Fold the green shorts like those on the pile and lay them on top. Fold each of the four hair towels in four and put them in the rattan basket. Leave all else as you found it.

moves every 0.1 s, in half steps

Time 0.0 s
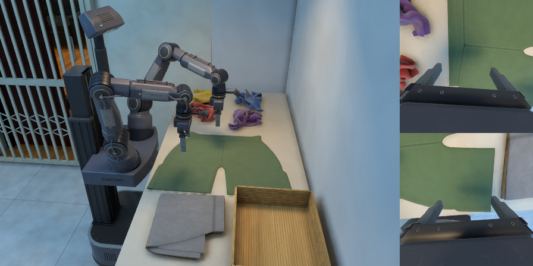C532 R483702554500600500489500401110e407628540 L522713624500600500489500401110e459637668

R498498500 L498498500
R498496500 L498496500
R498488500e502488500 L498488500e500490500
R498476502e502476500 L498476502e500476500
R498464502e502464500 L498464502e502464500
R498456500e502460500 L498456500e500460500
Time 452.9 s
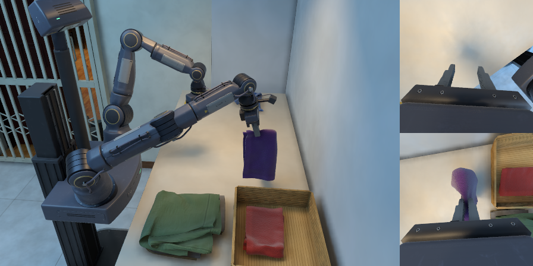C532 R556678532529595510490514401008e470647497 L497696600500600500417500444051e426604609

hold
R501516494508500501500
R505532491516498502500
R509540487523498504500
R507536489523498504500
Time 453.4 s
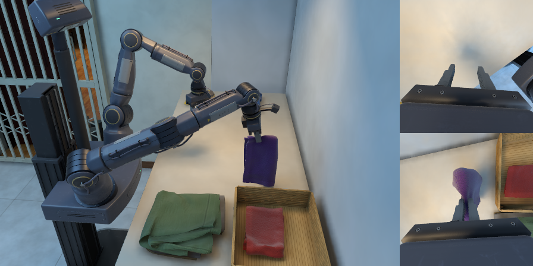C532 R558684530527594521491524403008e472648489 L497696600500600500417500444051e426604609

R507536489521498504500
R505536487521498504500
R503530470522498502500
R499522452526500499500
R495514440526500497500
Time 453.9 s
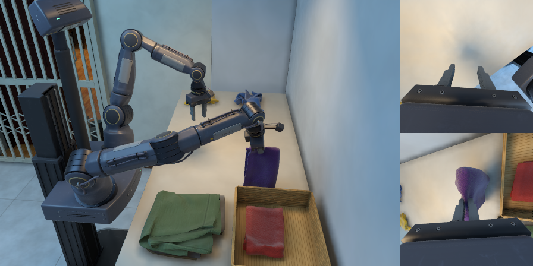C532 R559692523525589539491542410008e473653473 L497696600500600500417500444051e426604609

R493514438526500497500
R494512446520500498500
R496508448514500498500e494524448
R497506452510500499500
R497508452510500501500
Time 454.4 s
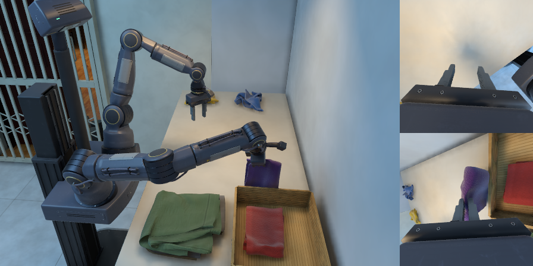C532 R558695509526582551492554416008e470658455 L497696600500600500417500444051e426604609

R497506452510500499500
R497506452510500499500
R496510448510500499500
R496516444508500499500
R496518444508500499500
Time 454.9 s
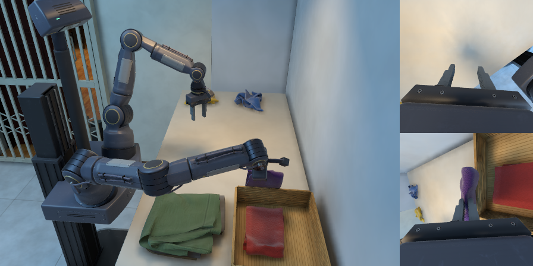C532 R558699496527578557492561421008e466661445 L497696600500600500417500444051e426604609

R496518442508500499500
R498518444508500499500
R498520444506500499500
R495520450
R493520451e494522483
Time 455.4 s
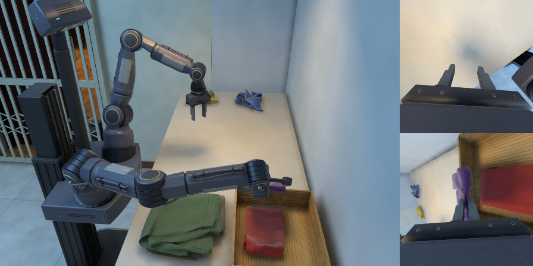C532 R557704482527575561493564424008e464666439 L497696600500600500417500444051e426604609

R493520453
R493522453
R493524451
R493524453
R495532450494500503500
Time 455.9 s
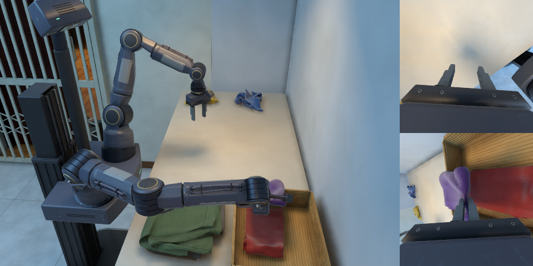C532 R556711469527575560493564424008e462671435 L497696600500600500417500444051e426604609

R494544446487498506500
R492550449483498506500
R493552451483498506500
R493546454480498504500
R494538464477498507500
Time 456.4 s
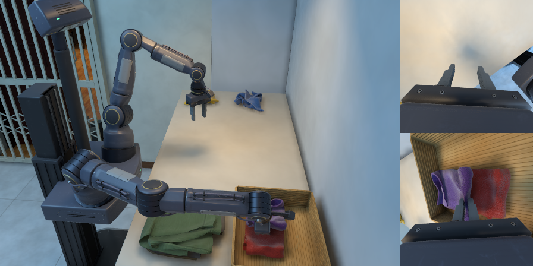C532 R555723456522585549491551415008e464674437 L497696600500600500417500444051e426604609

R494536466473498507500
R495536468473498507500
R495534470473498507500
R495526476475498507500
R496524478475498507500
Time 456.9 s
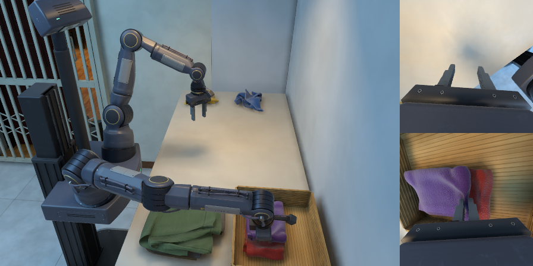C532 R554732449515595529490530405008e467674442 L497696600500600500417500444051e426604609

R496522480475498507500
R497514488482500504500
hold
hold
hold
hold
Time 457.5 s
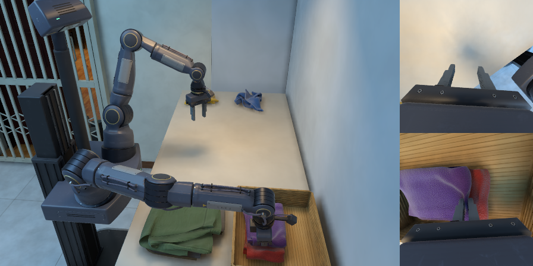C532 R554735447513597519490521403008e468674445 L497696600500600500417500444051e426604609

hold
R498500502
hold
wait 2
R498494496
R495490490
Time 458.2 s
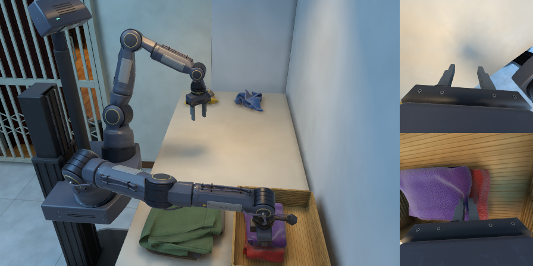C532 R554734447513597520490521403008e469674445 L497696600500600500417500444051e426604609

R494488487
R494490485
R494498483
R494504483
R495506489
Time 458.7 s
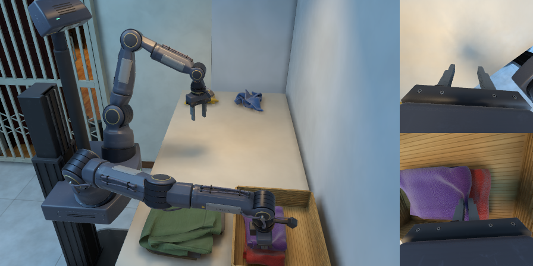C532 R553734442513597519490521403008e468674444 L497696600500600500417500444051e426604609

hold
hold
hold
R496498498500500500513
hold
hold
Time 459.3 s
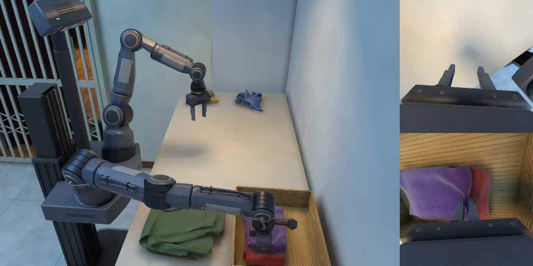C532 R553734442513597520490521403008e468674444 L497696600500600500417500444051e426604609

R498498500
hold
hold
R498500500500500500508
R498500496
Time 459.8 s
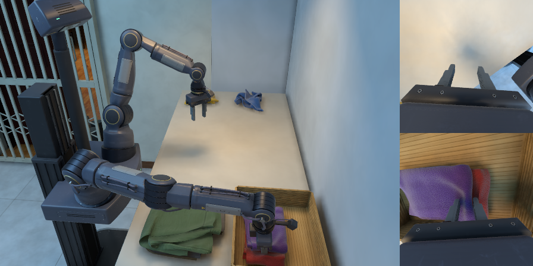C532 R553734442512597520490521403029e468674444 L497696600500600500417500444051e426604609

R497500492500500500509
R497498490
R495500492500500500508
R495500492
R495500490500500500504
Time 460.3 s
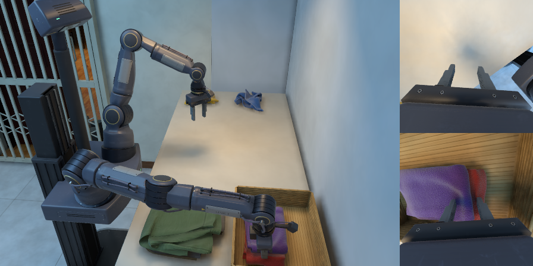C532 R553735439512597520490521403050e469675445 L497696600500600500417500444051e426604609

R497500490
R497502490
R495502492
R495500492
hold
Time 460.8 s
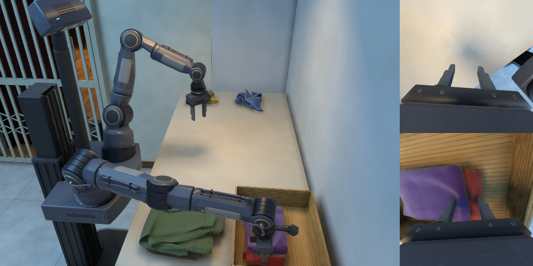C532 R553735437512597520490521403050e469677446 L497696600500600500417500444051e426604609

R498490500
R496476502
R496456502
R496440504
R497424510
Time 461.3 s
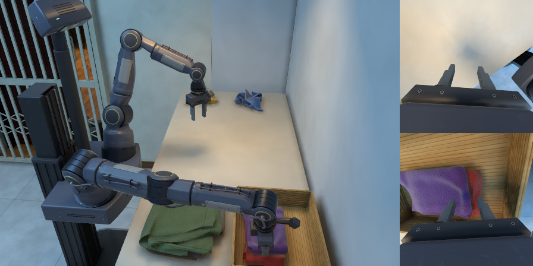C532 R553726437512597520490521403050e470674448 L497696600500600500417500444051e426604609

R498410516
R496422521498500498500e504466514
R493446529496500498500
R489470529494500497500
R485480530494500497500
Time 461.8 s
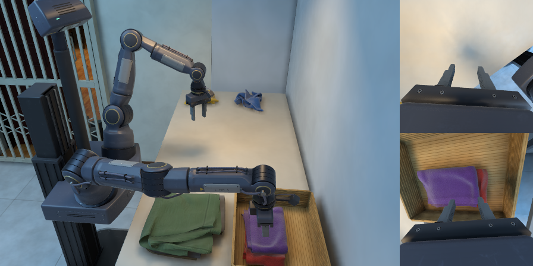C532 R552711443514598516490518402050e467664446 L497696600500600500417500444051e426604609

R487480532496500496500
R487472544494500497500
R483462560490500497500
R478452573485500496500
R476450577485500494500
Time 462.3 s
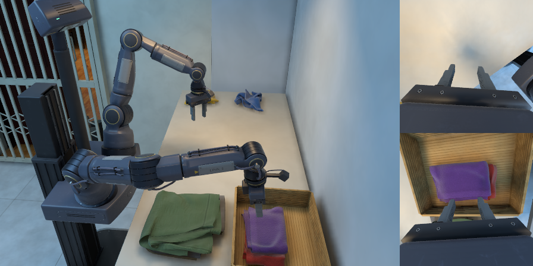C532 R548703458517598507490509401050e461652442 L497696600500600500417500444051e426604609

R478450577485500494500
R478452575485500494500e493458525
R484464554489502495500e496474519
R491482527
R497494506500500500500
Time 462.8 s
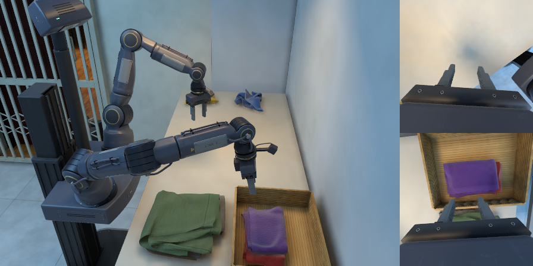C532 R544694471521598498490500401050e458643446 L497696600500600500417500444051e426604609

hold
hold
B500503500
B500512500
B500523500
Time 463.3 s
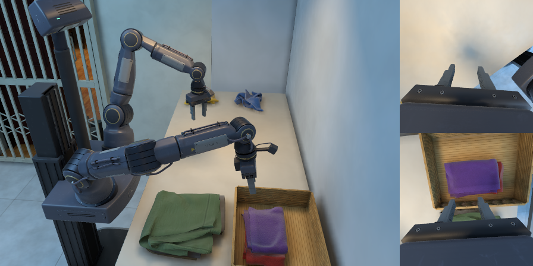C532 R545694473521598499490501401050e458643448 L497696602500600501417500444051e426604611

B500535500
B500545500
B500554499
B500561499
B500565500
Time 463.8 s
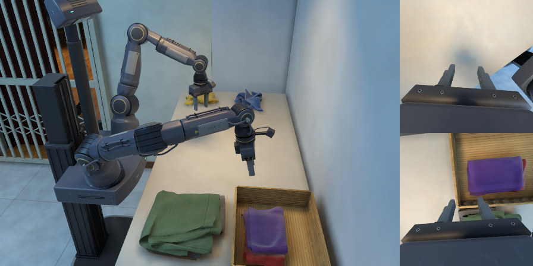C532 R547694500521598498490500401050e461643471 L499696629500600500417500444051e428604635

B500569500
B500569500
B500568499
B500566500
B500560500
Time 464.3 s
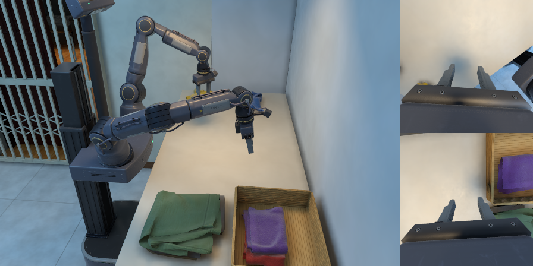C532 R551694535521598498490500401050e464643507 L503696664500600500417500444051e432604670

B500552500
B500543499
B500533500
B500521500
B500510500
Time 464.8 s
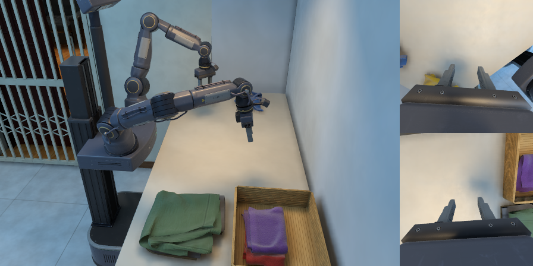C532 R552694552521598498490500401050e466643527 L505696682500600500417500444051e434604690

hold
hold
hold
hold
R485502510509508507500 L494500517500492500500
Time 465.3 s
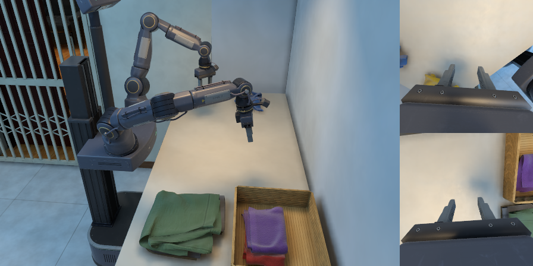C532 R552694552521598498489501401050e466643527 L505696682500600500417500444051e434604691

R472504519516516516500 L491500529500484500500
R464506524521520522500 L488500538500480500500
R467506526520520520500 L488500538500480500500
R465506526522522520500 L488502540500480500500
R467504526520522520500 L488500538500482500497
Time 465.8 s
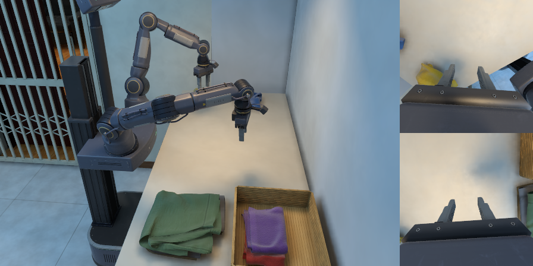C532 R544696559504599514470515406050e467645527 L503697691500600500428500430051e432604692

R466504524521520522500 L488500540500482500497
R466506524521520522500 L488500540500480500497
R466506524522520520500 L490500537500480500500
R467504526522520520500 L490500537500480500500
R467502526522522520500 L488500538500480500500
